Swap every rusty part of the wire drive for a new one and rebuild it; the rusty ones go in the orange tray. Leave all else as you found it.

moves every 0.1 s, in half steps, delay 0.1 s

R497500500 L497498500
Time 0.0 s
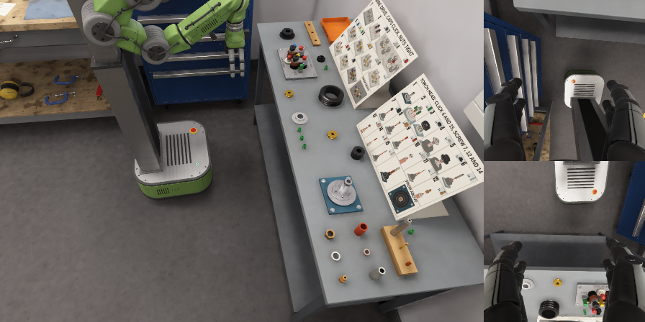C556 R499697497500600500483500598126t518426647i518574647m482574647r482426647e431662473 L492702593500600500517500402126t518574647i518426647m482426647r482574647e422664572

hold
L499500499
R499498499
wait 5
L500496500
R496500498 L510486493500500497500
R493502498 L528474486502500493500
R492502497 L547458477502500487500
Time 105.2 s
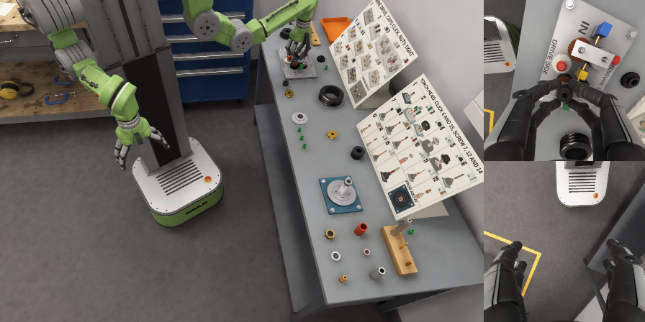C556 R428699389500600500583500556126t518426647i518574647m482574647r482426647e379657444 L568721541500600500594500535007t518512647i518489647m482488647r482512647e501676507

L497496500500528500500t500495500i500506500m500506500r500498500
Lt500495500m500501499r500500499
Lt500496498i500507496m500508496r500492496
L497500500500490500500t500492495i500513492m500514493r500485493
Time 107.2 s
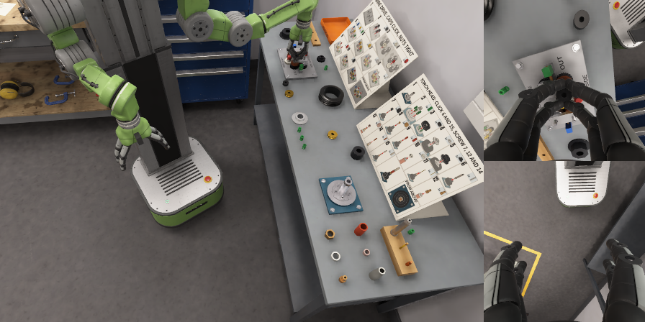C556 R428700389500600500583500556126t518426647i518574647m482574647r482426647e379656444 L569721541500600500400500507000t519506646i518496646m482494646r482505645e500667507

L497496500500378500500
L497496500500378500500e500486500
L497498500500376500500
L497498500499378499500
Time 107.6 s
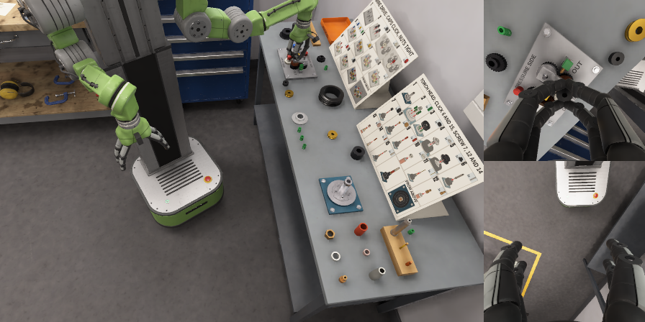C556 R428699389500600500583500556126t518426647i518574647m482574647r482426647e379656444 L568721541500600500432501427000t519506646i518496646m482494646r482505645e500663506

L497498500499378499500
L497498500500378500500
L497498500500378500500m500520490e500488500
L497496500500386500500
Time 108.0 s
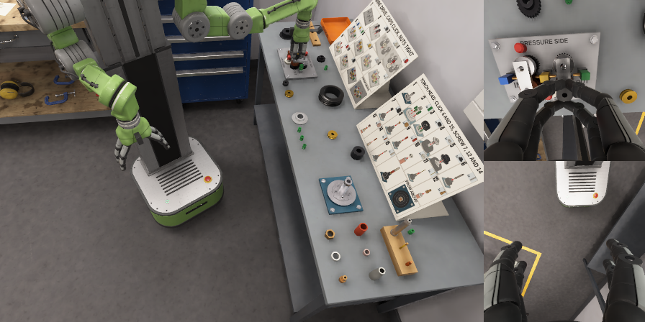C556 R428699389500600500583500556126t518426647i518574647m482574647r482426647e379656444 L568721542500600500515500401000t519506646i518496646m482494646r482505645e499659507

L497492500500428500500
L499486499500474500500
L499484499t500489495i500516492m500517492r500485493
L497484500t500491496i500513494m500514493r500488494
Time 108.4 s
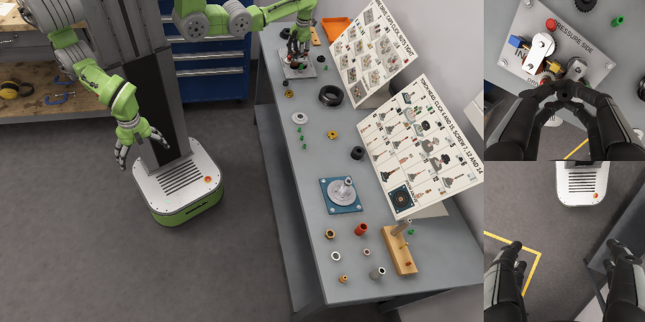C556 R428699389500600500583500556126t518426647i518574647m482574647r482426647e379656444 L568720541500600500564500424000t519506646i518496646m482495646r482505646e499657506

L497490500500500500500
hold
hold
hold
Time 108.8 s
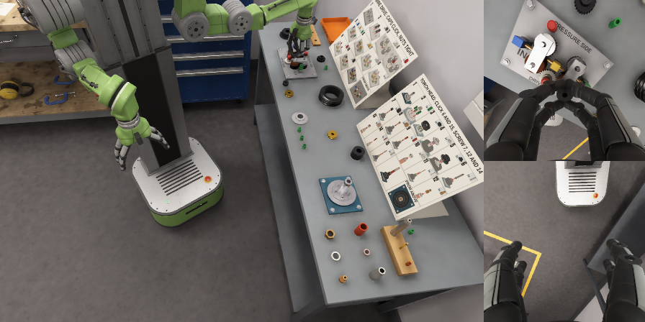C556 R428699389500600500583500556126t518426647i518574647m482574647r482426647e379656444 L568718541500600500565500424000t519507646i518496646m482495646r482506646e499656506

L499492499
L499484499
L500472497500506500500
L502466493500514500500
L512476481500536500500
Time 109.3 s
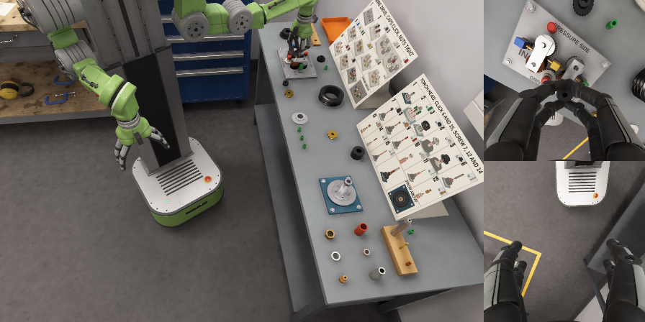C556 R428699389500600500583500556126t518426647i518574647m482574647r482426647e379656444 L569715541500600500563500423000t519507646i518496646m482495646r482506646e500655506

L520494469500558500500
L528506462500568500500t499490495i500514493m500515492r500486493
L529510461500572500500t499489494i500516491m500517491r500485492
L529512461500574500500t500487494i500518490m500519490r500483491e519518491
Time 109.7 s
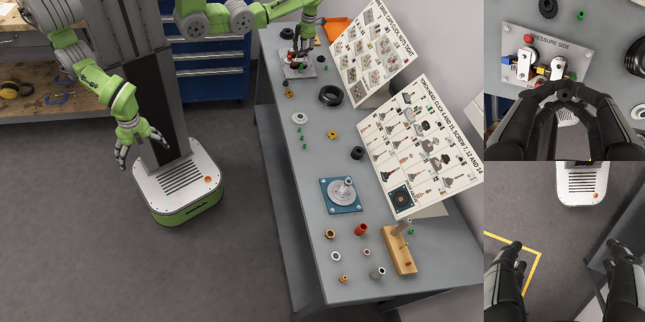C556 R428699389500600500583500556126t518426647i518574647m482574647r482426647e379656444 L573713536500600500531500405000t519507646i518496646m482495646r482506646e502655505

Re501502499 L529512461499576499500i500519490r500482491e519520491
L529510461499576499500
L528510462500574500500
L526512460500574500500
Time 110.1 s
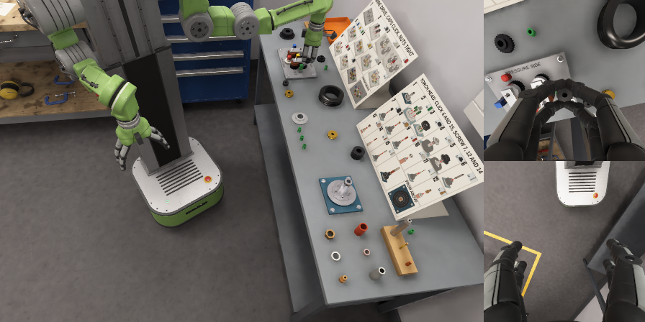C556 R428699389500600500583500556126t518426647i518574647m482574647r482426647e379657444 L580715527500600500477500403000t519506646i518496646m482495646r482506646e506658503

L529514461499574499500
L529522461499574499500
L525536465499568499500
L516550475499546499500
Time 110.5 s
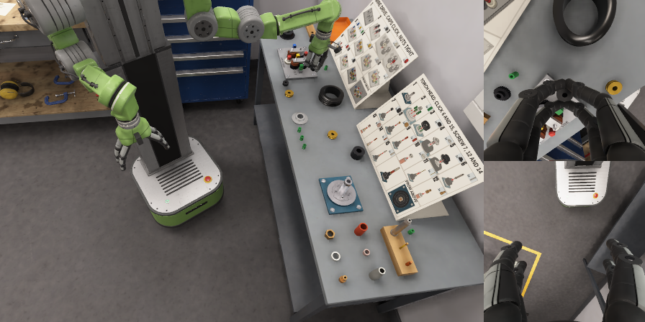C556 R428699389500600500583500556126t518426647i518574647m482574647r482426647e379657444 L586719519500600500429500429000t519506646i518496646m482495646r482506646e511660501

L506556489500524497500
L500552497
L497542500
L497528500
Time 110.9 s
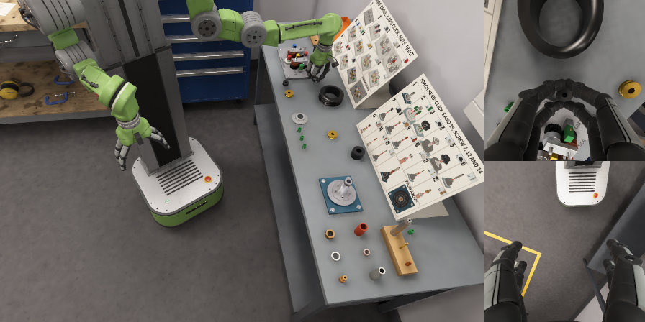C556 R428700389500600500583500556126t518426647i518574647m482574647r482426647e379657444 L589731515500600500415500447000t519506646i518496646m482495646r482506646e513664500

L499516501t499490495i500513493m500514492r500487493
L499508501t500497499i500503499m500504498r500496499
L497504500500500500500t500503500i500495500m500496500r500504500
L497502500t500509500i500490500m500491500r500510500
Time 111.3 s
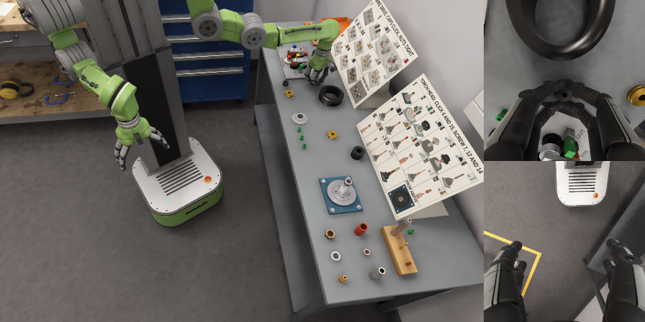C556 R428700389500600500583500556126t518426647i518574647m482574647r482426647e379657444 L589736515500600500415500447000t519507646i518495646m482494646r482506646e513665500

Lt500511500i500488500m500489500r500512500
L499502501i500489501r500510501
Li500494500r500505501
L497502500i500498500
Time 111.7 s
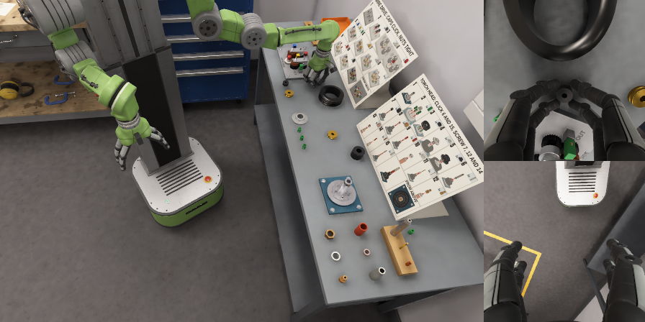C556 R428700389500600500583500556126t518426647i518574647m482574647r482426647e379657444 L589736515500600500415500447017t519517647i518484646m482485646r482516646e514665500

hold
Lm500499500
hold
hold
L499484501
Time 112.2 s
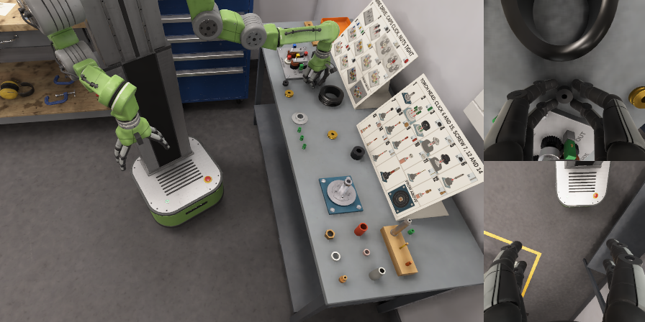C556 R428700389500600500583500556126t518426647i518574647m482574647r482426647e379657444 L589737515500600500415500447020t519518647i518482646m482482647r482518647e514665500

L499466501
L497444500
L496432504500496500500
L487430525500482500500
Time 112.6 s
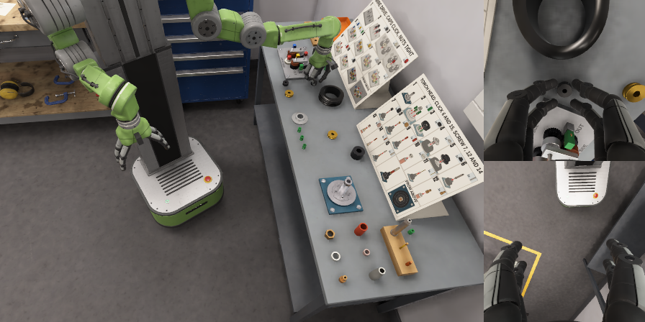C556 R428700389500600500583500556126t518426647i518574647m482574647r482426647e379657444 L589731516500600500415500447020t519518647i518482646m482482647r482518647e513664500

L479436551500464500500e492480518
L467454578499444501500e489486529
L459470598499428501500e487488536
L456478607500422503500
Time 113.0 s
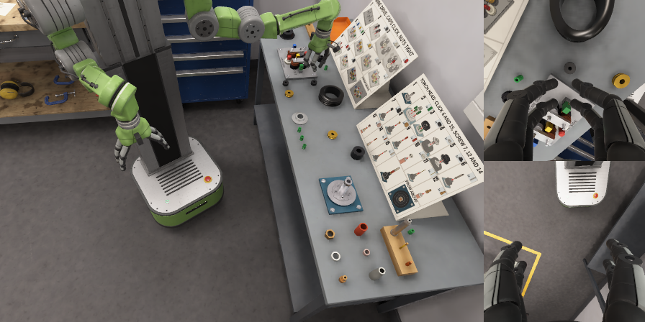C556 R428700389500600500583500556126t518426647i518574647m482574647r482426647e379657444 L585718525501600500431501428020t519518647i518482646m482482647r482518647e511660503

L456476607501422501500
L458476603501426501500
L459482596500430500500
L469498576500444500500
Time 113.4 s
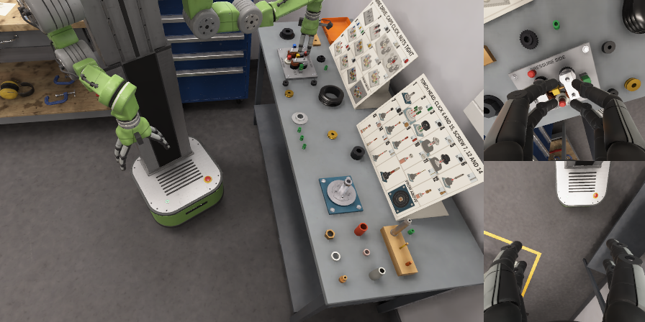C556 R428699389500600500583500556126t518426647i518574647m482574647r482426647e379656444 L576713548500600499481499402020t519518647i518482646m482482647r482518647e508656512

L479512554503460500500
L487520528503478500500
L494522508
L499514499
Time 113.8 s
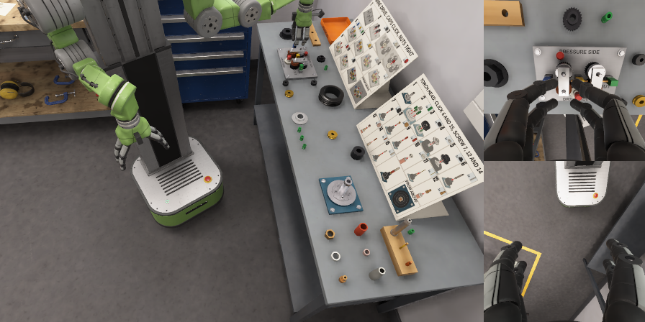C556 R428699389500600500583500556126t518426647i518574647m482574647r482426647e379656444 L571715560500600499512499401020t519518647i518482646m482482647r482518647e507655517

hold
hold
hold
L499510499
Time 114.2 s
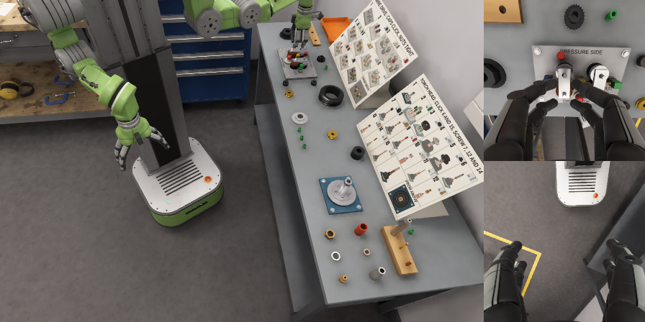C556 R428699389500600500583500556126t518426647i518574647m482574647r482426647e379656444 L571717560500600500512500401020t519518647i518482646m482482647r482518647e507656517

L499522499
L499526499
L500524500
L499520499
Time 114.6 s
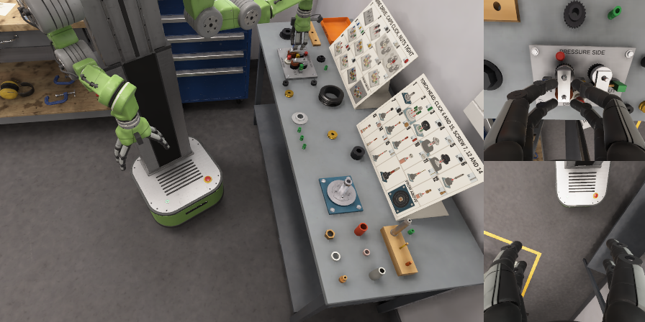C556 R428699389500600500583500556126t518426647i518574647m482574647r482426647e379656444 L571721560500600500512500401020t519518647i518482646m482482647r482518647e507657517

L499514499
L497508500
hold
hold
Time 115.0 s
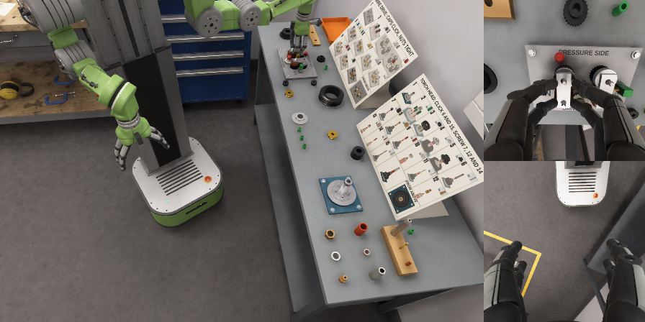C556 R428699389500600500583500556126t518426647i518574647m482574647r482426647e379656444 L571725560500600500512500401020t519518647i518482646m482482647r482518647e507658517

Lt500497500i500502500m500503500r500497500
Lt500495500i500504500m500505500r500495500
Li500501500r500495500
Lt500499499m500502499r500498499
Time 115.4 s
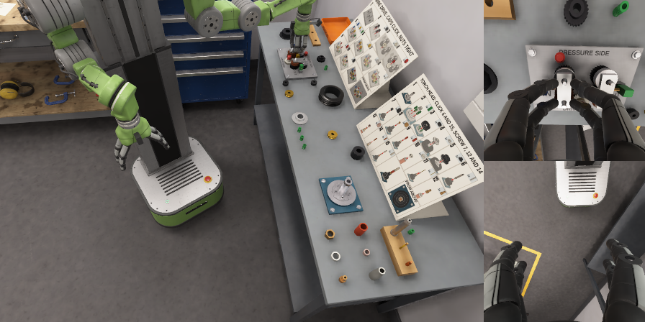C556 R428699389500600500583500556126t518426647i518574647m482574647r482426647e379656444 L571725560500600500512500401016t519516647i518483647m482483647r482517647e507658517

Lt500495498i500509497m500509496r500491496
hold
Lt500495498m500509497r500491497
Lt500496498i500507497m500508497r500491497
Li500508497m500509497r500490496
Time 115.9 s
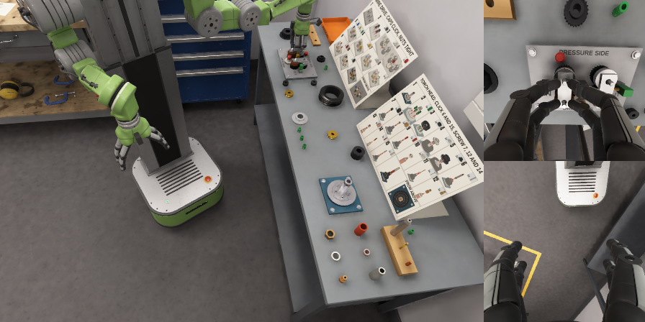C556 R428699389500600500583500556126t518426647i518574647m482574647r482426647e379656444 L571724560500600500512500401009t519512645i518487645m482487646r482514646e507658517

Lt500495498i500510496m500511496r500488496
Lt500494498i500511496m500512496
L499500499t500493497i500512495m500513495r500486495
L499494499t500492497i500513495m500515494r500484494
L499484499t500491496i500515494m500516493r500483493
L499468499t500490496i500516493m500517493r500482492
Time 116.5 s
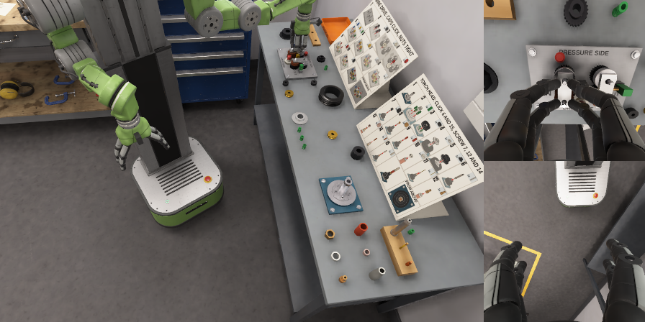C556 R428699389500600500583500556126t518426647i518574647m482574647r482426647e379656444 L571724560500600500512500401009t519511645i518487646m482487646r482514646e507658517

L496456498i500517492m500518491r500481491
L497448494
L499446484m500518492e500486494
L503454449
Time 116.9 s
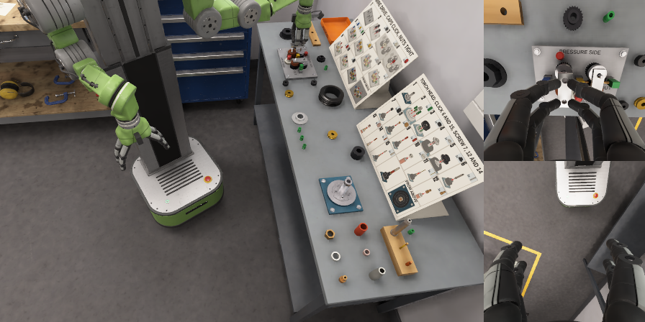C556 R428699389500600500583500556126t518426647i518574647m482574647r482426647e379656444 L571715559501600500512500401008t519511646i518487646m482487646r482514646e507655516

L504466418
L506484396
L506500384
L506520384
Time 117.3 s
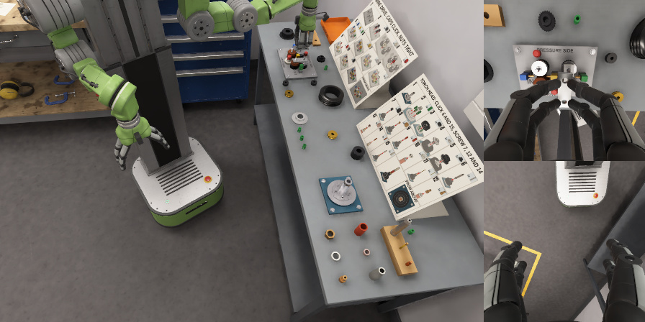C556 R428699389500600500583500556126t518426647i518574647m482574647r482426647e379656444 L573709541501600501512501401008t519511646i518487646m482487646r482514646e504654509

L506536390
L505548401
L503558414e492530473
L502566442
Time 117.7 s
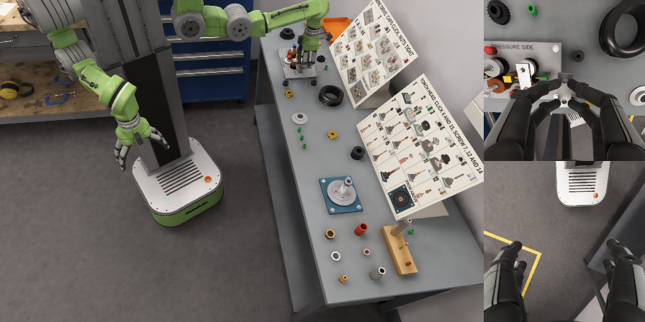C556 R428699389500600500583500556126t518426647i518574647m482574647r482426647e379656444 L575717519500600501512501401008t519511646i518487646m482487646r482514646e500657500

L500570470
L500560492
L497550500
L497534500
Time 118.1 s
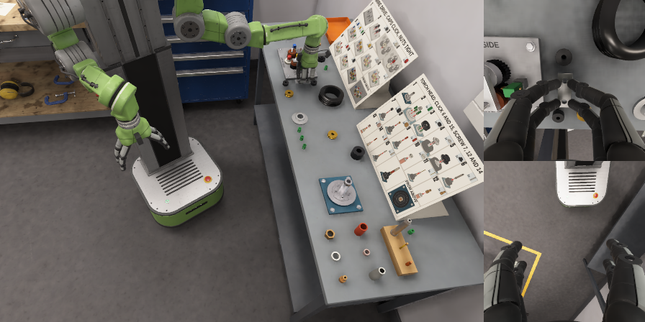C556 R428699389500600500583500556126t518426647i518574647m482574647r482426647e379657444 L575731513500600500512500401008t519511646i518487646m482487646r482514646e500663497

L497522500m500517492
L497510500t500494497i500512495m500512495r500487494
Lt500501500i500502499m500503499r500496498
L497500500t500506501i500496501m500496501r500503500
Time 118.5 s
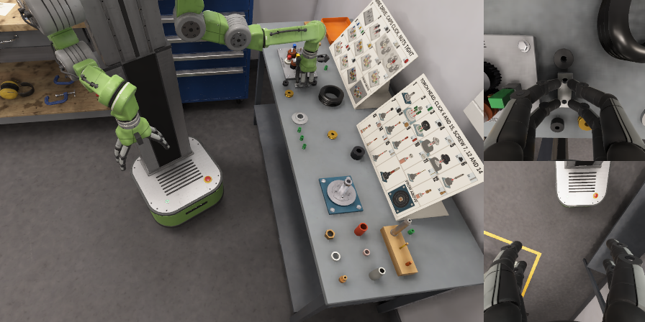C556 R428699389500600500583500556126t518426647i518574647m482574647r482426647e379657444 L575736513500600500512500401009t519511645i518487646m482487646r482514646e500665497

Lt500507501i500495501m500495501r500504501
Li500494501m500494501r500505501
Li500497501m500495501
L499496501i500499500m500498500r500502500e503488500
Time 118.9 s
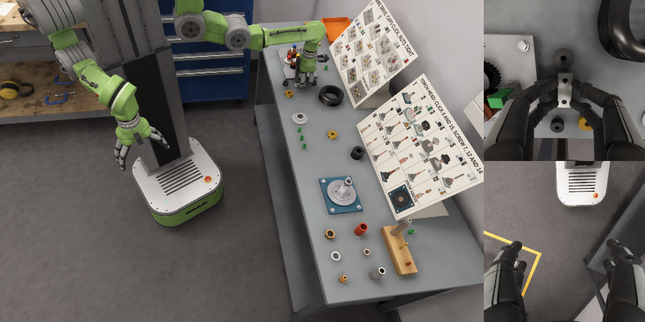C556 R428700389500600500583500556126t518426647i518574647m482574647r482426647e379657444 L575736513500600500512500401020t519518646i518482647m482482647r482518647e500665497

L499484501e501484501
L499470501500500500500m500501500r500499500e500486500
L497454500m500501500e497490500
L497440503e499482501
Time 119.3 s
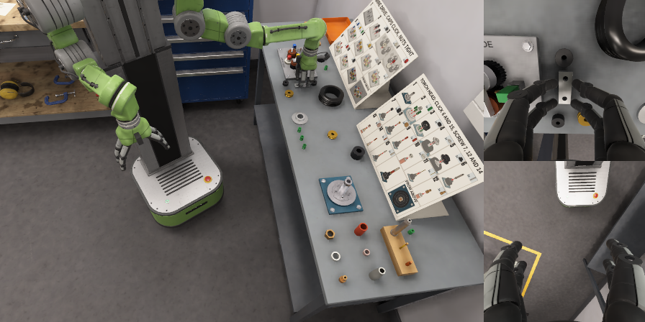C556 R428700389500600500583500556126t518426647i518574647m482574647r482426647e379656444 L575732513500600500512500401020t519518646i518482646m482481647r482518647e500663497

L498434518
L496434541
L495448569
L495460590
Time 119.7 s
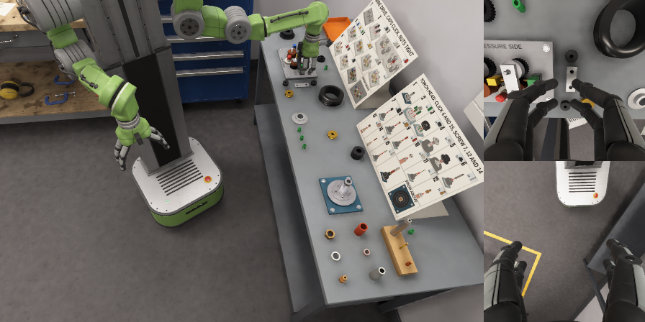C556 R428700389500600500583500556126t518426647i518574647m482574647r482426647e379656444 L575719519500600500512500401020t519518646i518482646m482482647r482518647e500658498

L495468593
L494476586
L495494566
L496512544
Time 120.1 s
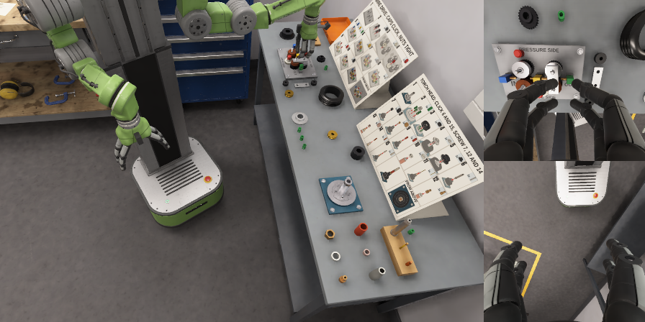C556 R428699389500600500583500556126t518426647i518574647m482574647r482426647e379656444 L574713538500600499512499401020t519518646i518482646m482482647r482518647e503655506

L497520521
L497518505
L497510500
hold
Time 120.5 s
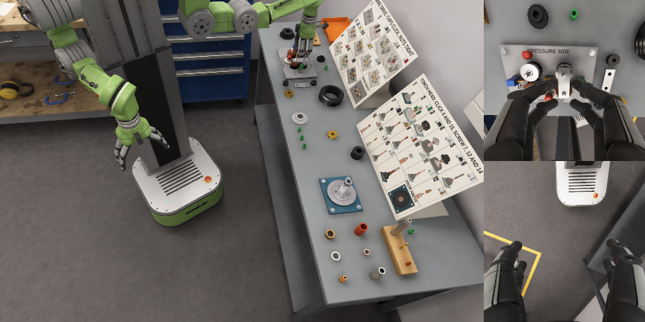C556 R428699389500600500583500556126t518426647i518574647m482574647r482426647e379656444 L574717542500600500512500401020t519518646i518482646m482482647r482518647e504655508

hold
hold
L499510501
L499522501
L497528500
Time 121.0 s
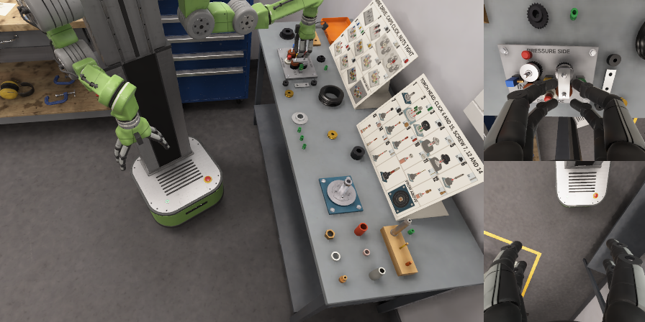C556 R428699389500600500583500556126t518426647i518574647m482574647r482426647e379656444 L573719542500600500512500401020t519518646i518482646m482482647r482518647e504657508

L497524500
L497520500
L499514499
hold
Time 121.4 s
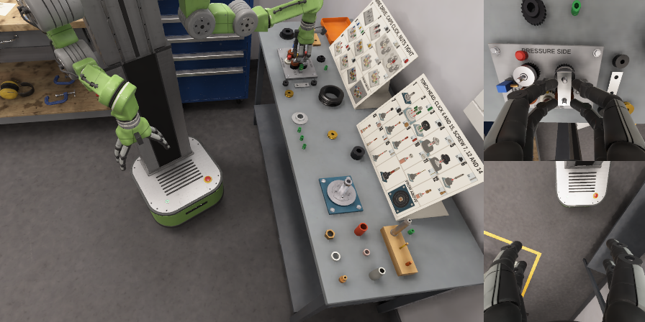C556 R428699389500600500583500556126t518426647i518574647m482574647r482426647e379656444 L573724542500600500512500401020t519518646i518482646m482482647r482518647e504658508

hold
L497500500t500498500m500503500r500497500
Lt500495500m500505500r500495500
Lm500506500r500498500
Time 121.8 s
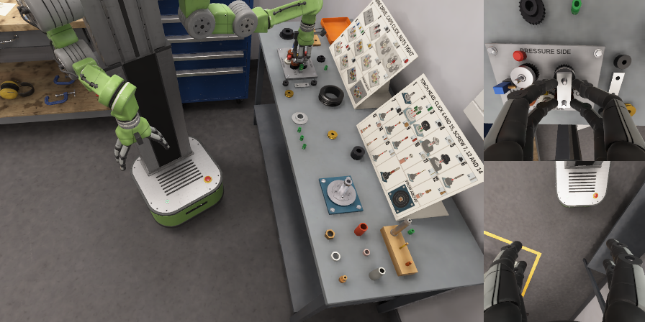C556 R428699389500600500583500556126t518426647i518574647m482574647r482426647e379656444 L573725542500600500512500401020t519517646i518482646m482483647r482517647e504659508

Lt499500500m500502499r500498499
Lt500496498i500508498m500509496r500490496
Li500509497m500510496r500489496
Lt500495498r500490497
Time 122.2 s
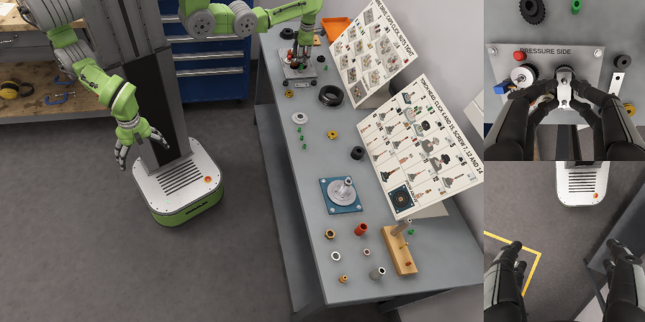C556 R428699389500600500583500556126t518426647i518574647m482574647r482426647e379656444 L573724542500600500512500401012t519513645i518486645m482487646r482514646e504658508

Lt500496499i500506498m500508497r500491497
Lt500497499i500507498m500509497r500490497
Lt500496499i500508497m500510496r500488496
Lt500495498i500509496m500512495r500487495
Li500511496m500513495r500486495
L497496500t500494497i500512495m500514494r500484493
L497486500t500493497i500513495m500515494r500483493
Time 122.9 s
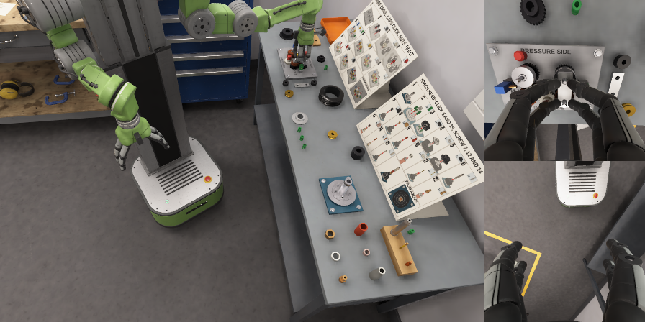C556 R428699389500600500583500556126t518426647i518574647m482574647r482426647e379656444 L573724542500600500512500401009t519512645i518487645m482487646r482514646e504658508

L500472500t500492496i500514494m500517493r500482492
L499460499t500491496i500516493m500518492r500480491
L499452496
L498452489
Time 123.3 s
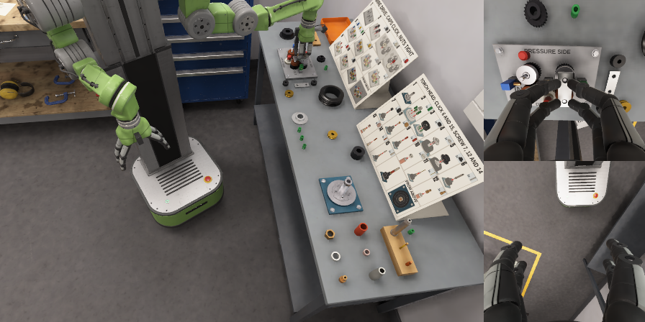C556 R428699389500600500583500556126t518426647i518574647m482574647r482426647e379656444 L574718542500600500512500401009t519512645i518487645m482487646r482514646e504656508

L501468459e494498484
L504486427e490506471
L507504405e489508464
L510514397e489506464
